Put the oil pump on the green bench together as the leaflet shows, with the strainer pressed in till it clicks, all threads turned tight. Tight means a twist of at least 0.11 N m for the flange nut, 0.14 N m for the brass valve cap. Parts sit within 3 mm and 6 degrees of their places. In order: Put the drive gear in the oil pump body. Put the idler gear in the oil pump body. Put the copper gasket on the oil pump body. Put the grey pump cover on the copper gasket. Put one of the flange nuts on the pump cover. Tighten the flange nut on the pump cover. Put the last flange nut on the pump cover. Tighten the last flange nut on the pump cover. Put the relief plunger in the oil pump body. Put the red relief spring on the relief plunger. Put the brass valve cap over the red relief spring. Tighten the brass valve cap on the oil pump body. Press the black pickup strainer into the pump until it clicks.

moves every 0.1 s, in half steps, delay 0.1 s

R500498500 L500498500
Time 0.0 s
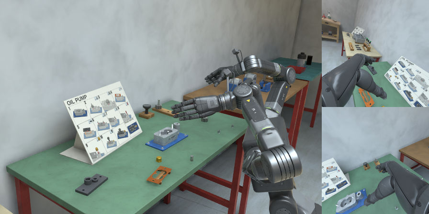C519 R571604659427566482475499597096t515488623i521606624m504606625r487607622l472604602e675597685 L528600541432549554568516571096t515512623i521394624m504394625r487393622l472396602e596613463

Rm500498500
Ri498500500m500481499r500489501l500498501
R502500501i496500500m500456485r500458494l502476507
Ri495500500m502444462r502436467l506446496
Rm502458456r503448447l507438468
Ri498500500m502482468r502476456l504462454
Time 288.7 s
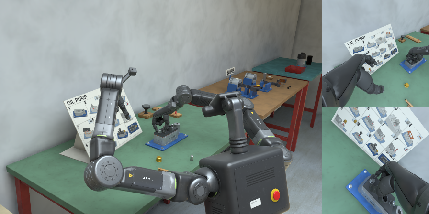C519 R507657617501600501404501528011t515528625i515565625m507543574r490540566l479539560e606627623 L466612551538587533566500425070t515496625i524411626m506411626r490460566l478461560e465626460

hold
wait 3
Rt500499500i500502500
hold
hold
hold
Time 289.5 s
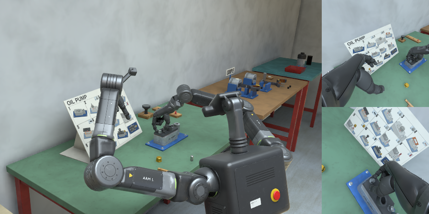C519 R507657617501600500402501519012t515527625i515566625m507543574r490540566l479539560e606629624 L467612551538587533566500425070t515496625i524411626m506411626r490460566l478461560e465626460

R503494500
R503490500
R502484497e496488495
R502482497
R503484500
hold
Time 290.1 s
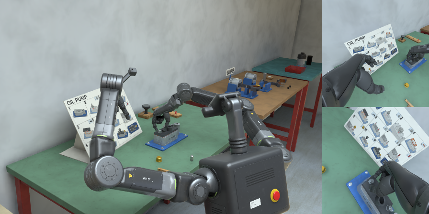C519 R507655617501600500402501519012t515527625i515566625m507543574r490540566l479539560e606628623 L466612551538587533566500425070t515496625i524411626m506411626r490460566l478461560e465627460

hold
hold
R502498497
R502498494
R502500494
R502504497
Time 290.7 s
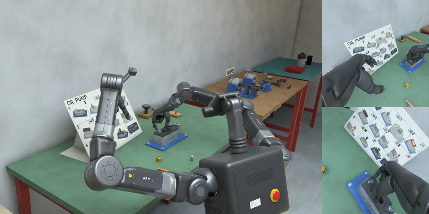C519 R507654617501600500402501519012t515527625i515566625m507543574r490540566l479539560e606627623 L467612551538587533566500425070t515496625i524411626m506411626r490460566l478461560e465626460

R503508500
R503510500
R503508500
R503506500
hold
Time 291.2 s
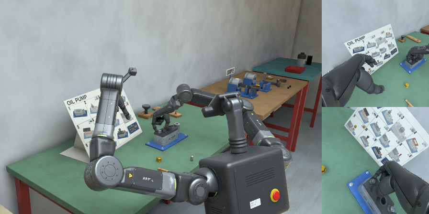C519 R507657617501600500402501519012t515527625i515566625m507543574r490540566l479539560e606628623 L466612551538587533566500425070t515496625i524411626m506411626r490460566l478461560e465626460

hold
hold
R504498498499500502500t500506500i500496500
hold
R503496500500502503500i500495500
R503496500500504503500t499505500i500495500
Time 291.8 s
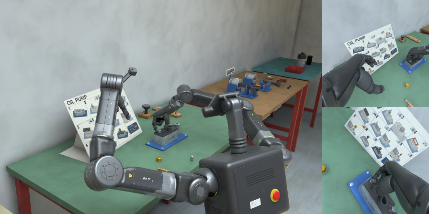C519 R507657616500600500402500519006t515532625i515563625m507543574r490540566l479539560e607629624 L467612551538587533566500425070t515496625i524411626m506411626r490460566l478461560e465626460

R503498500500504500500t499505500i500495500
R503498500500504500500t500505500i501495500
R503498500500508500500t500502499i500497499
R503498500500518500500t501507497i501493497m500500498r500500499l500500499
R503498500500544500500t502511496i502489496m500500497r500500497l501500497
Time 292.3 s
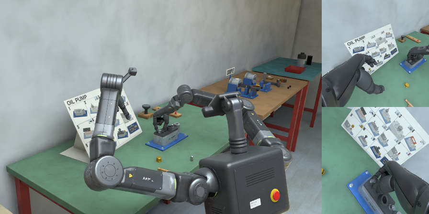C519 R507657617499600500403499525002t515535625i516560626m507543574r490540566l479539560e607628623 L467612551538587533566500425070t515496625i524411626m506411626r490460566l478461560e465626460

R504498498500570500500t502513496i502488496e485458477
R504498498500584500500m500500497r500500497l501501497
R504498498500588500500m500500497r500500497l501500497e456452459
R503498500500588500500t502511496m500500497
R503498500500588500500m500500497r500500497l500500498
